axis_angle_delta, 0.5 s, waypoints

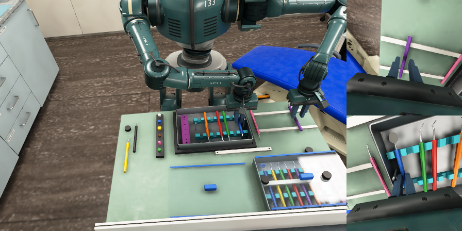R 296 180 880, 0 0 -100, 10 -99 0, 9. L 278 409 889, -1 0 -100, 10 -100 0, 24. Base. Camera 995 27 1647, -68 -11 -72, -7 99 -8

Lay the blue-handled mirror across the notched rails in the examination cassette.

right position: 0.0 0.0 -0.5; gripper: 0.0
left position: 0.0 0.0 -1.8; rotation: -0.09 -0.98 0.15 0.1
base: 0.0 0.0 0.0
